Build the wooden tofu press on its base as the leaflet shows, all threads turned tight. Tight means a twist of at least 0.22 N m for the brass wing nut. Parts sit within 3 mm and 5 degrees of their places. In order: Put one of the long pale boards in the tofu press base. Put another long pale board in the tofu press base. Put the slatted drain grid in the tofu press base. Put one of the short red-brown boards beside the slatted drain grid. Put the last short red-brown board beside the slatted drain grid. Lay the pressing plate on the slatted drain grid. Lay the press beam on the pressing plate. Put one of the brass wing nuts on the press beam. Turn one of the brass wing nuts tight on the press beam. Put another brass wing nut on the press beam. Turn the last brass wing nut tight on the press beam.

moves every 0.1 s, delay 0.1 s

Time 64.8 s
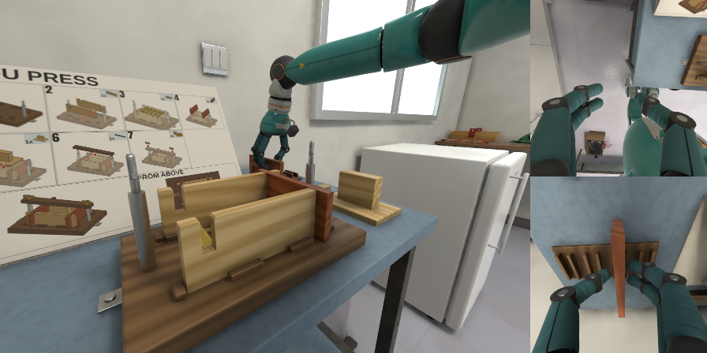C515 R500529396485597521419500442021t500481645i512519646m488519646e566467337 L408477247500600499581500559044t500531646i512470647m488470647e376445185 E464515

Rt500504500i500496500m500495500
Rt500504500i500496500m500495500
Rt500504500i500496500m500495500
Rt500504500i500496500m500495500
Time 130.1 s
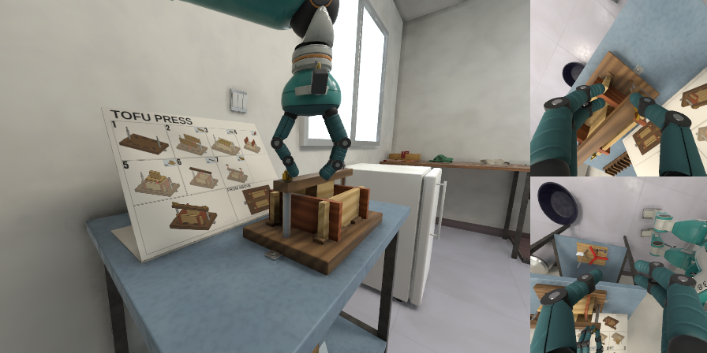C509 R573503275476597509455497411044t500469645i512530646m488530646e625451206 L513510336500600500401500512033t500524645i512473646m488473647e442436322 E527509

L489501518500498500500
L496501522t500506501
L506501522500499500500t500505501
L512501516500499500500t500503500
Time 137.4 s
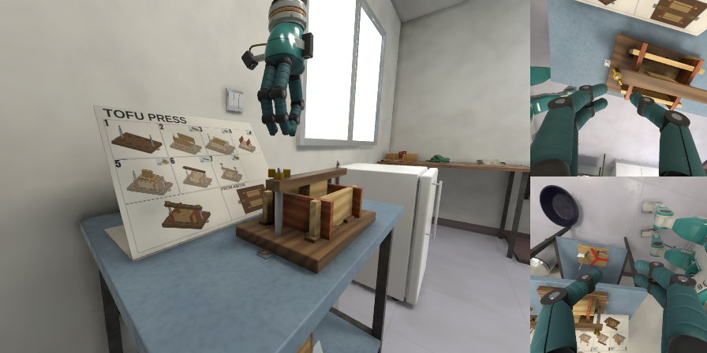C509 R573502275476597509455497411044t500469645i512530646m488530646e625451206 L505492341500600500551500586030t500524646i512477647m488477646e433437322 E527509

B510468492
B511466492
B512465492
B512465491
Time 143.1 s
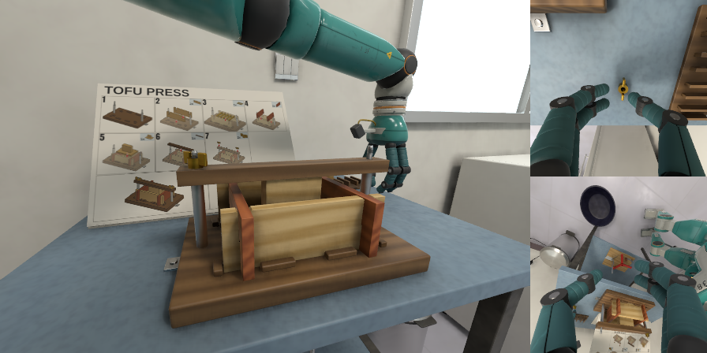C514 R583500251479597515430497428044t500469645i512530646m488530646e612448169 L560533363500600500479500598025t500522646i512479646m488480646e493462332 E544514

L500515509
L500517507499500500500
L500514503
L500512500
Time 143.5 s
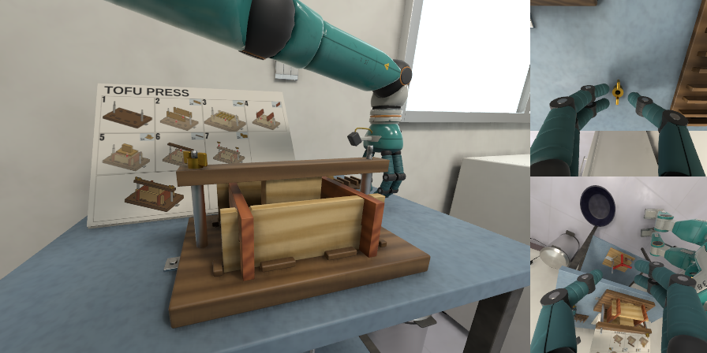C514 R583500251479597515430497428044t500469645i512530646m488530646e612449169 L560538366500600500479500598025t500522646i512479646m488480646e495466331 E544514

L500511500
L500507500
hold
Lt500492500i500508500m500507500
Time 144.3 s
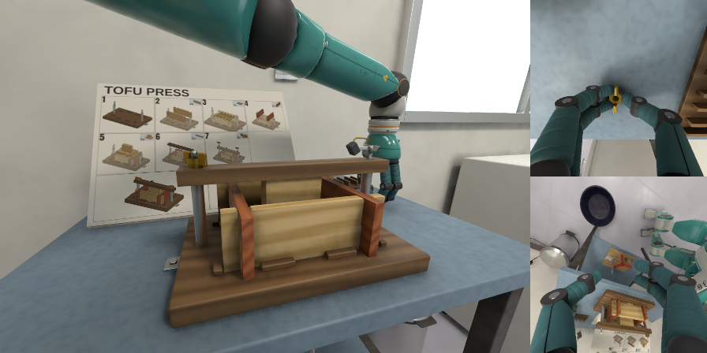C514 R583500251479597515430497428044t500469645i512530646m488530646e612449169 L560542366500600500479500598007t500511642i512487645m488487644e496469331 E544514

Lt500468477m500530484
Lt500469478
Lt500473483i500523488m500528486
Lt500478488i500519492m500524489
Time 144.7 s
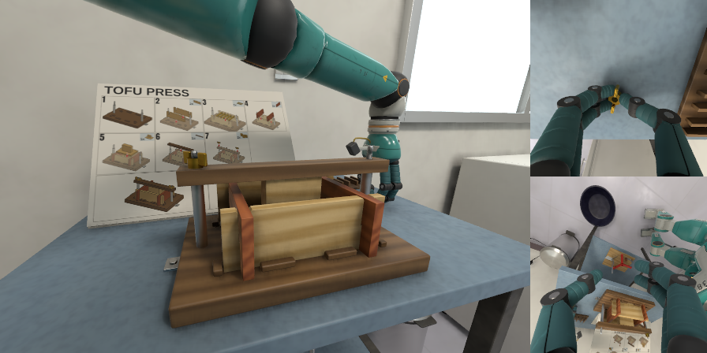C514 R583500251479597515430497428044t500469645i512530646m488530646e612449169 L560542366500600500479500598004t500509641i512489644m488486645e496469331 E544514

L500493499t500479489i500518492m500523490
L499479498500501500500
L496466493500503500500
L491461484500506500500
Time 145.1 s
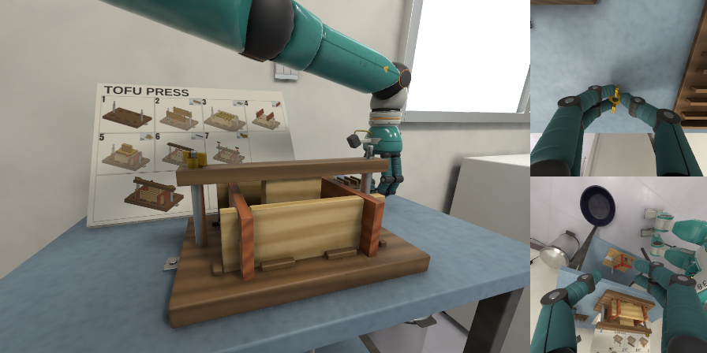C514 R583500251479597515430497428044t500469645i512530646m488530646e612448169 L560536365500600500480500598005t500510642i512489645m488487645e495466332 E544514

L487460474500510500500e472462510
L483461467500513500500t500476486i500519491m500524488e470463509
L481462464500514500500t500473482i500522488m500527485
L480463463500514501500t500469479i500525486m500530483
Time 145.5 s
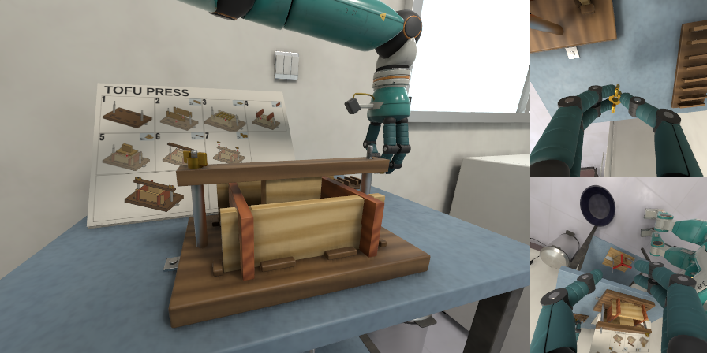C514 R583500251479597515430496428044t500469645i512530646m488530646e612448169 L554519354501600501496500600005t500510642i512489645m488487645e483451336 E544514

L481462463499514501500t500468478i500526485m500531482
L481463462499514500500t500468478i500527485m500533481
L481465462499515500500
L481469464499514501500
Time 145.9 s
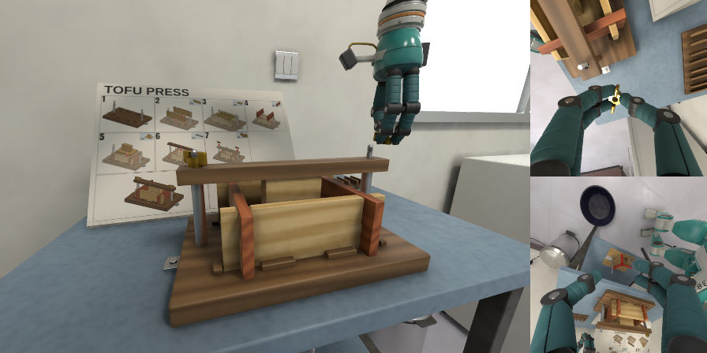C514 R583500251479597516430497428044t500469645i512530646m488530646e612448169 L546503337501600501517499599004t500509642i512490645m488487645e472440337 E544514

L485485471499511501500
L492508483500507501500
L497518494t500470480i500526486m500532482
L499511499499501500500t500474485i500522489m500528485
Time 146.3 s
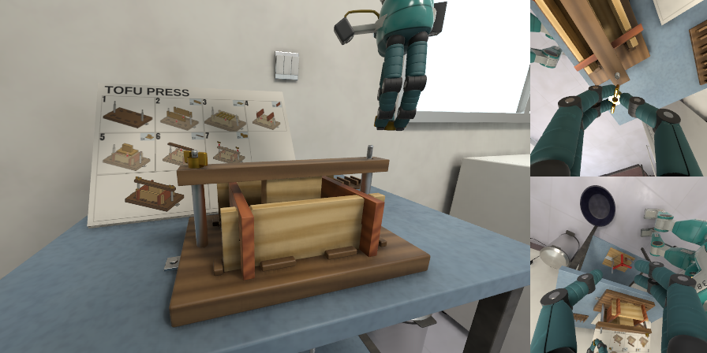C514 R583500251479597516430497428044t500469645i512530646m488530646e612448169 L540500327500600501531500595004t500509642i512490645m488487645e466436337 E544514

L500502500t500478488i500518491m500525487
hold
hold
L496502503499500501500
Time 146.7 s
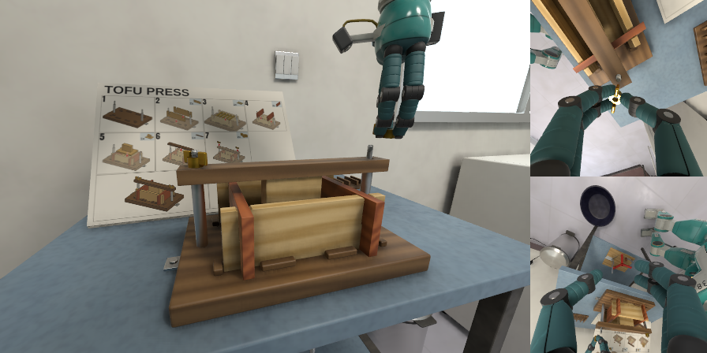C514 R583500251479597516430497428044t500469645i512530646m488530646e612448169 L540501327500600500531500595005t500510643i512490645m488487645e466437337 E544514

L491503505497500501500
L488504506497500501500
L489504506497500501500
L494505504
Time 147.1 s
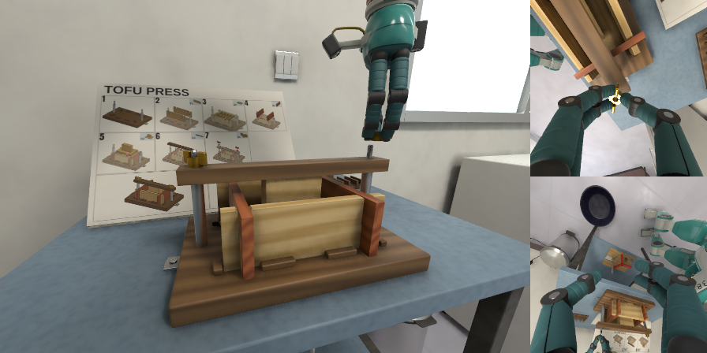C514 R583500251479597515430497428044t500469645i512530646m488530646e612448169 L536503329499600496531504595005t500510643i512490645m488487645e463438338 E544514

L498506502
L500508500500500501500e500500500
L500509500e503501500
L499512501t500474484i500521489m500528485e500503501
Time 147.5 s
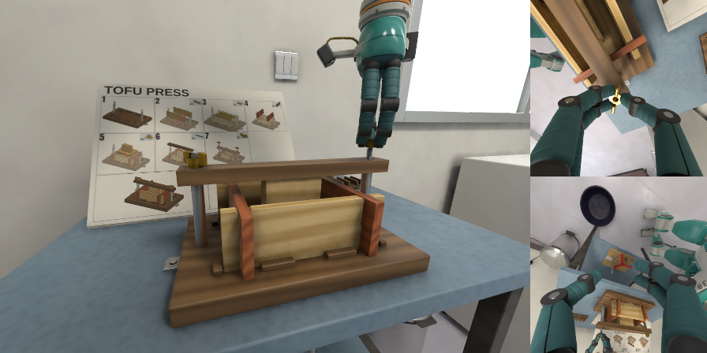C514 R583500251479597516430497428044t500469645i512530646m488530646e612449169 L535506329498600495531505595005t500510643i512490645m488487645e462439339 E544514

L499511501t500477487i500518491m500525487e500503501
L499506500t500476486i500520490m500526486
L499503501t500472483i500522489m500529484
Lt500469479i500525486m500531482
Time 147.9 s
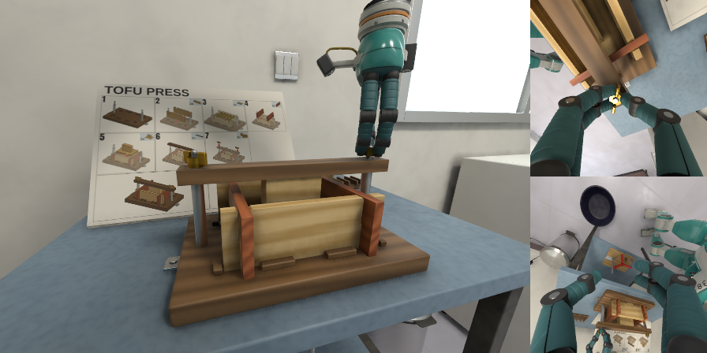C514 R583500251479597516430497428044t500469645i512530646m488530646e612448169 L535508329498600495531505595004t500510643i512490644m488487645e463440339 E544514

Lt500467477i500526485m500533480
Lt500474485i500520490m500526487
Lt500491496i500507497m500509497
Lt500501500i500499500m500499500
Lt500502500i500498500m500498500
Lt500503500i500497500m500497500
Lt500504500i500496500m500497500
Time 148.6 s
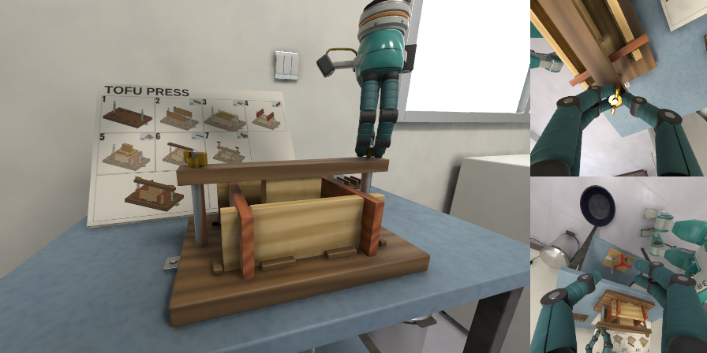C514 R583500251479597515430497428044t500469645i512530646m488530646e612448169 L535509329498600495531506595009t500512643i512488645m488484645e463440339 E544514

Lt500512501i500487501m500490500
Lt500513502i500487502m500488501
Lt500512502m500491501
Lt500506502m500497501
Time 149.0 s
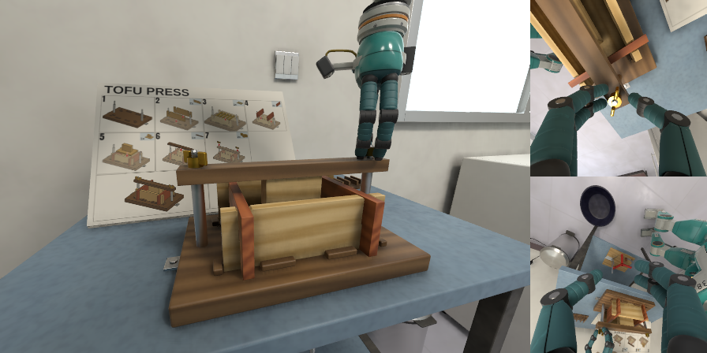C514 R583500251479597515430497428044t500469645i512530646m488530646e612448169 L535509330498600495531505595034t500525645i512475646m488473646e463440339 E544514

L500499499m500501500
L501498496502504499500
L501496492503508498500m500501500
L501495490503510498500
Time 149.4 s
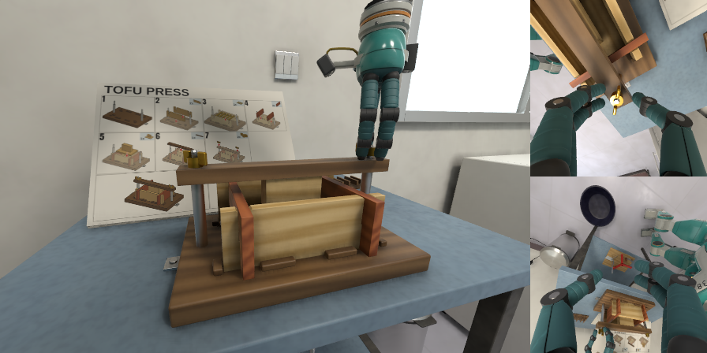C514 R583500251479597515430497428044t500469645i512530646m488530646e612448169 L535508328498600497535504594037t500528646i512474647m488473646e463440339 E544514

L501495491503509499500
L500497494502505499500
L500499498
hold
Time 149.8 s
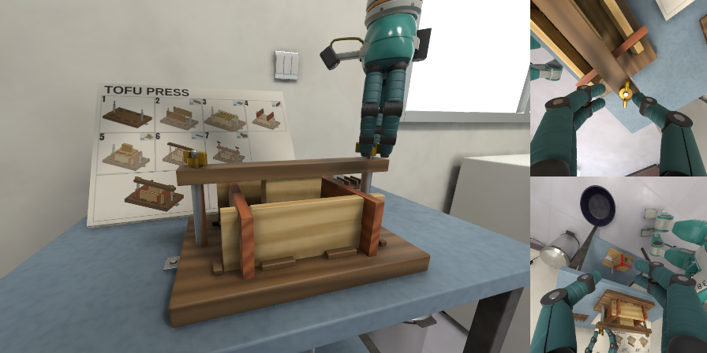C514 R583500251479597515430497428044t500469645i512530646m488530646e612448169 L535507325500600500544499590037t500528646i512474647m488473646e463438339 E544514

hold
L505501492
L508501485
L504500481500499500500
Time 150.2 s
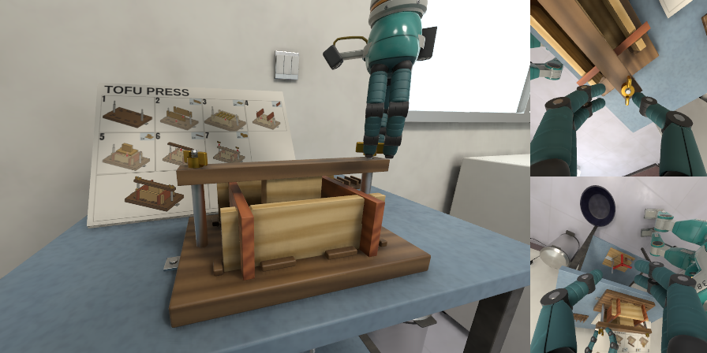C514 R583500251479597515430497428044t500469645i512530646m488530646e612448169 L537507323500600500544500590037t500528646i512474647m488473646e464438338 E544514

L495500481500498500500
L486500485t500498499
L481500492499499500500t500497499
L480500501499498500500t500496499
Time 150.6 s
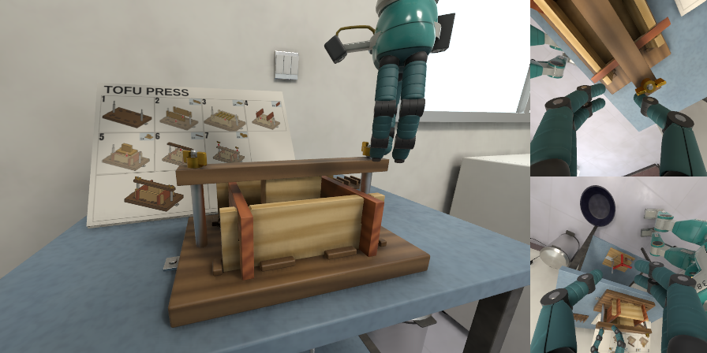C514 R583500251479597515430497428044t500469645i512530646m488530646e612448169 L534507316500600501543499590039t500530646i512474647m488473646e464437338 E544514

L482500510t500496499
L489501517500498501500
L496501521
L506501520500498500500
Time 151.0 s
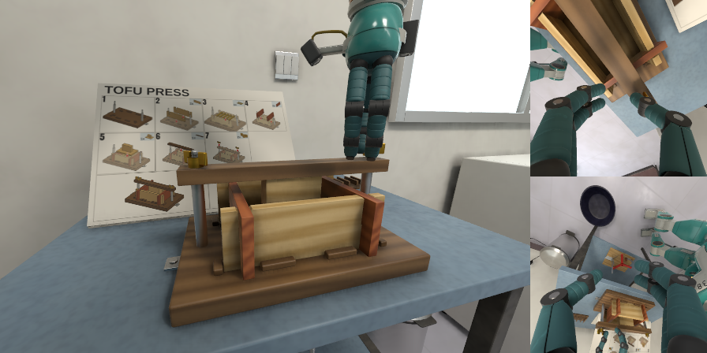C514 R583500251479597516430497428044t500469645i512530646m488530646e612448169 L528507321500600500541500591033t500524645i512474647m488473646e457438339 E544514

L514501516t500503501e510500499
L520501508500499500500t500505501
L523500499500499500500t500506501
L520500488500499500500t500505501
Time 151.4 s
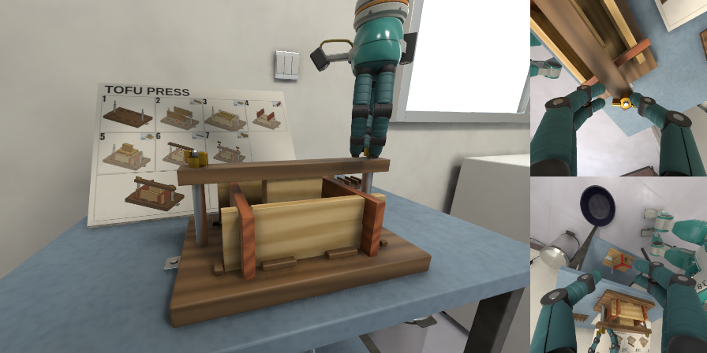C514 R583500251479597515430497428044t500469645i512530646m488530646e612448169 L534507326500600500538500592035t500526645i512474647m488473646e460438339 E544514

L514499481500499500500
L505499479500499499500
L496500479500499499500t500498500
L487501484500499500500
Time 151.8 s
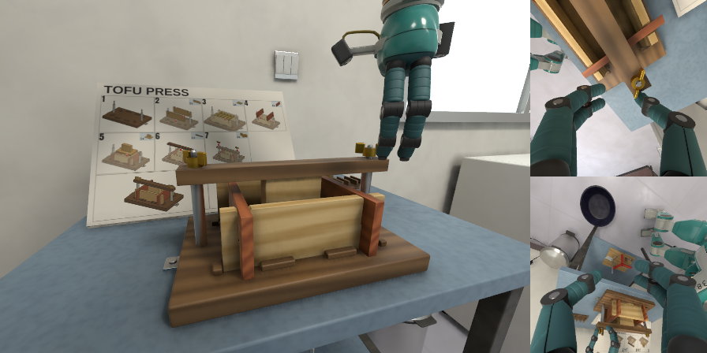C514 R583500251479597515430497428044t500469645i512530646m488530646e612448169 L538507319500600500537500593041t500532646i512474647m488473646e466438338 E544514

L481500491500498500500t500496499
L479500501t500495499
L481500510t500495499
L488501517500498501500t500496499
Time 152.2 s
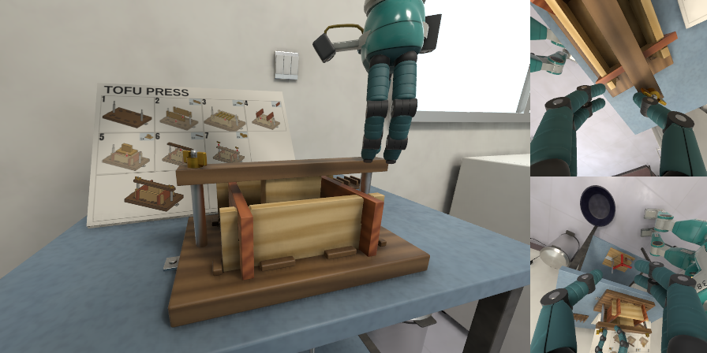C514 R583500251479597516430497428044t500469645i512530646m488530646e612448169 L530507317501600500535500594037t500528645i512474647m488473646e461437338 E544514

L496501521
L506501520500498500500e501500500
L514501517t500503501
L520500508500499500500t500505502
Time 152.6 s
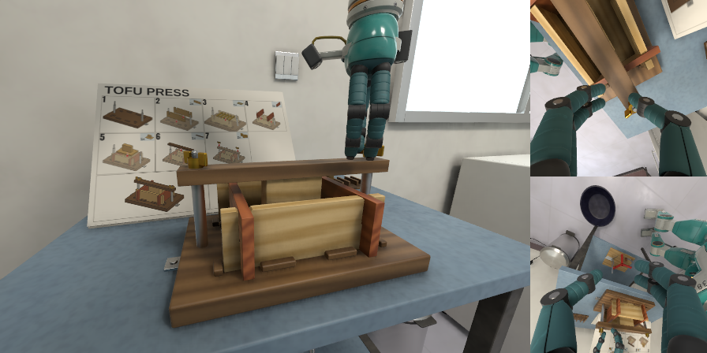C514 R583500251479597516430497428044t500469645i512530646m488530646e612449169 L530508324500600500533500595031t500522644i512474647m488473646e457438339 E544514

L522501499500498500500t500506502
L521500489t500505501
L515500482500499500500
L506499479
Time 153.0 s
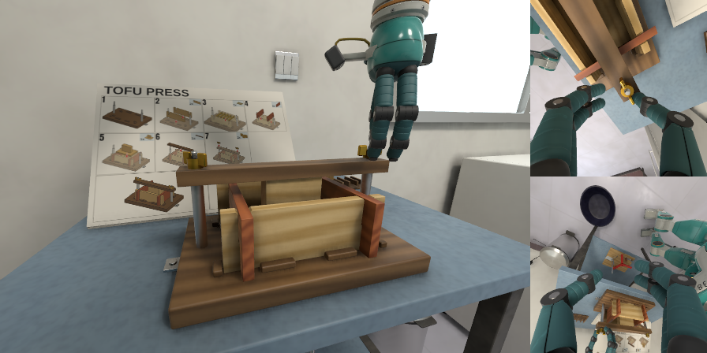C514 R583501251479597515430497428044t500469645i512530646m488530646e612449169 L538508323500600500530500595039t500530646i512474647m488473646e464439338 E544514

L496500479500499499500
L487500484t500497500
L481500491500499500500t500496500
L480500500499498500500t500495499
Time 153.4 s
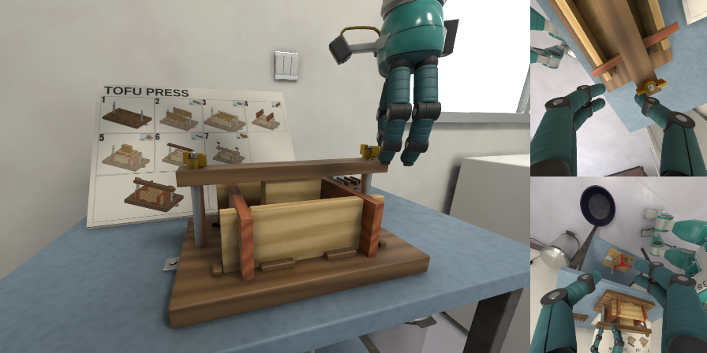C514 R583501251479597515430497428044t500469645i512530646m488530646e612449169 L535508316500600501529499596040t500531646i512474647m488473646e465438338 E544514

L482501508
L487501516500498501500t500497499
L494501521500498501500t500499500e492501501
L505501521
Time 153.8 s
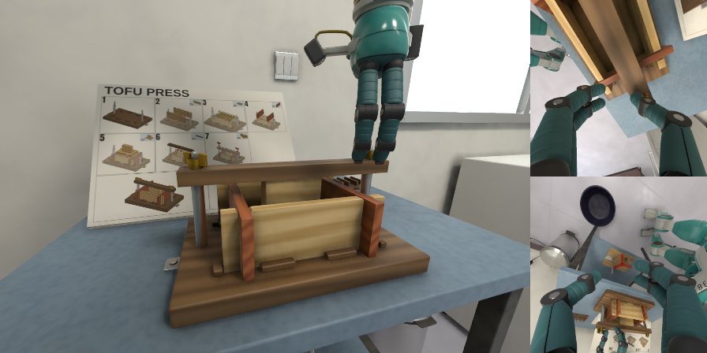C514 R583500251479597516430497428044t500469645i512530646m488530646e612449169 L529508320500600500527500596033t500524645i512474647m488473646e458438339 E544514

L514500518500498500500t500503501
L520500509t500505501
L523500500500499499500t500506501
L521500490500499499500t500504501
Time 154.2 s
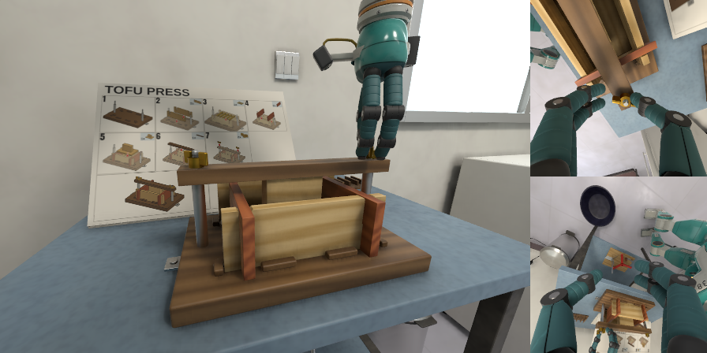C514 R583500251479597515430497428044t500469645i512530646m488530646e612448169 L534508326499600500524500597035t500526645i512474647m488473646e461438339 E544514

L515500482t500502501
L506500478500499500500
L497500479
L488500484500499500500t500497499
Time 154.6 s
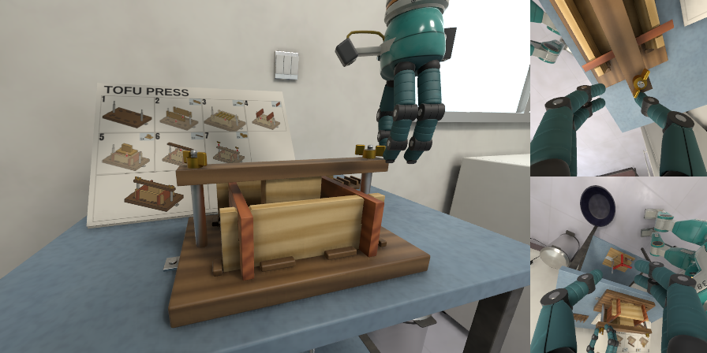C514 R583500251479597515430497428044t500469645i512530646m488530646e612448169 L539508319500600500523500597041t500531647i512474647m488473646e467438337 E544514

L482500491500498500500t500496499e485494501
L480500500t500495499
L481500508500498500500t500496499
L486501516t500497499
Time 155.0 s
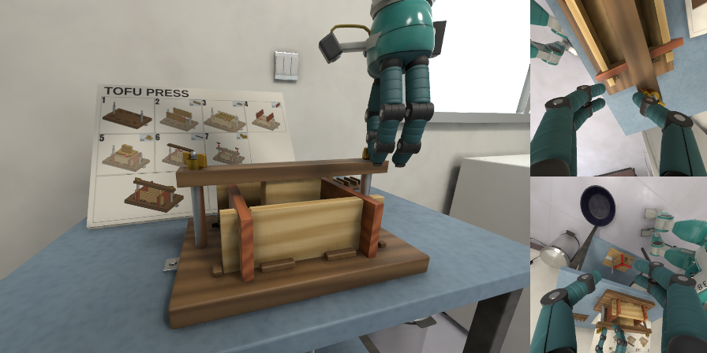C514 R583501251479597516430497428044t500469645i512530646m488530646e612449169 L532508316500600500521500598037t500527646i512474647m488473646e462437338 E544514

L494501521500498500500
L505501521t500501500
L513501517t500503501
L519501510500499500500t500505501
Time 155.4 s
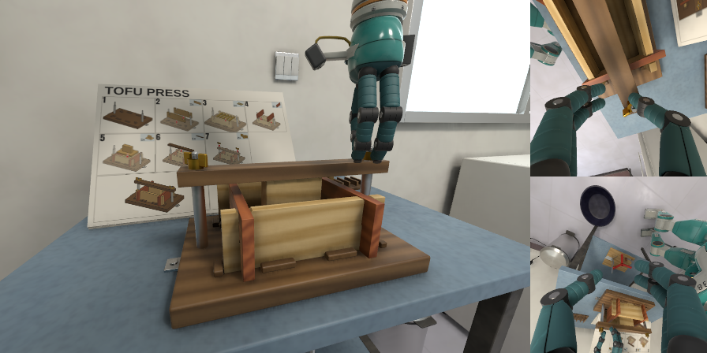C514 R583501251479597516430497428044t500469645i512530646m488530646e612449169 L531508324500600500519500598032t500522644i512474647m488473646e458438339 E544514

L523500501500498500500t500506501
L521500490t500505501
L514500486500499499500
L501501500
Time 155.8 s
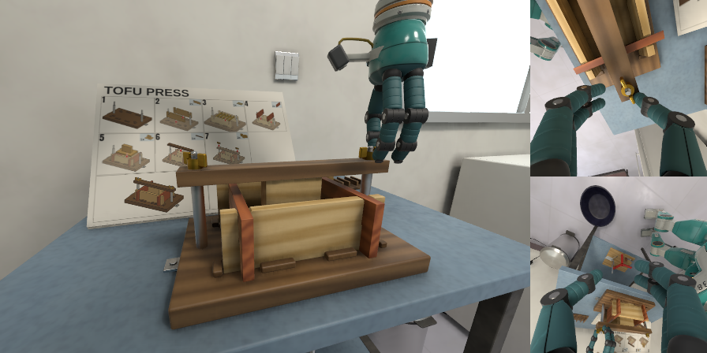C514 R583501251479597515430497428044t500469645i512530646m488530646e612449169 L538509324499600500516500599041t500531646i512474647m488473646e465439338 E544514

L491501516t500497500
L491501516t500496499
L496501506
hold
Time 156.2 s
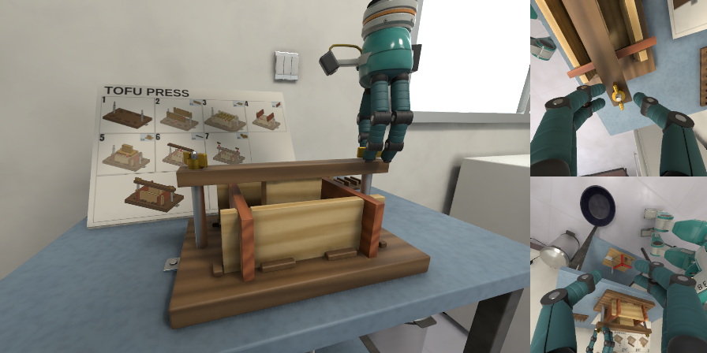C514 R583501251479597515430497428044t500469645i512530646m488530646e612449169 L536509328500600500516500599038t500529646i512474647m488473646e463440339 E544514

Lt500499500
L500500500500499500500e502496498
L499500502500492500500
L498499503500484500500
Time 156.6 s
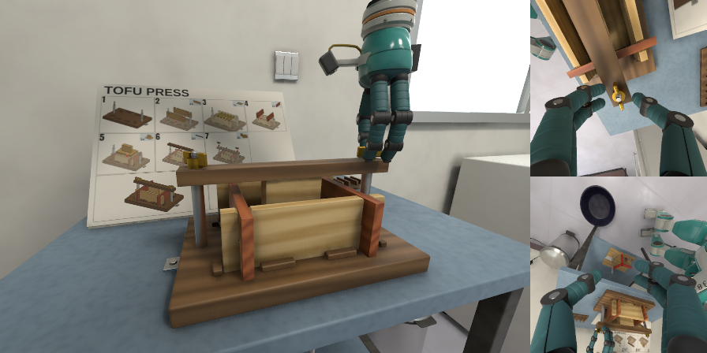C514 R583500251479597515430497428044t500469645i512530646m488530646e612448169 L536509328500600500514500599037t500528645i512474647m488473646e463439339 E544514

L498499503500480500500
L498500502500481500500t500496500i500504500m500504500
L498500501500488500500t500495500i500505500m500505500
L499500501i500505500
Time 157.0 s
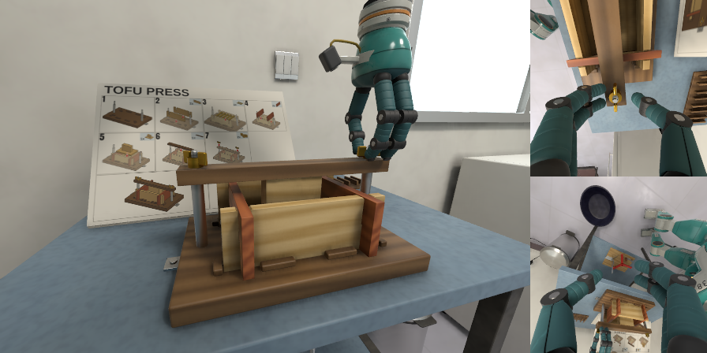C514 R583500251479597516430497428044t500469645i512530646m488530646e612448169 L535509329500600500487500599033t500526645i512475647m488475646e462438338 E544514

Lt500495500i500505500m500505500
Lt500496500i500505500m500505500
Lt500496500i500505500m500505500
Lt500496500i500505500m500505500
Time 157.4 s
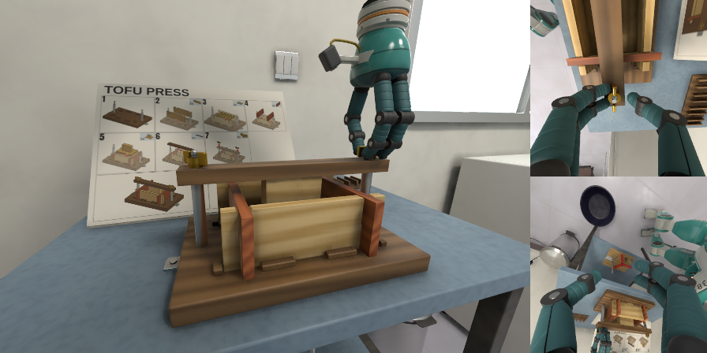C514 R583500251479597515430497428044t500469645i512530646m488530646e612448169 L535509330500600500486500599022t500520645i512481647m488481646e462438338 E544514

Lt500496500i500505500m500505500
Lt500496500i500505500m500499500
Lt500496500i500500499m500499500
Lt500496500i500499499
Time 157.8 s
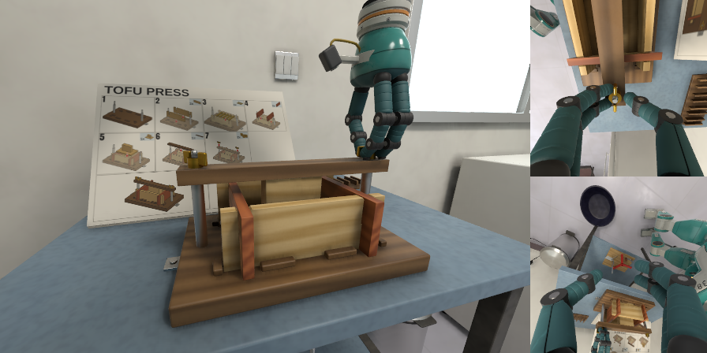C514 R583500251479597516430497428044t500469645i512530646m488530646e612448169 L535509329500600500486500599014t500515645i512485647m488483647e462438339 E544514

Lt500496501
Lt500496500
Lt500495500
Lt500498499m500502499
Lt500484492i500513496m500514495
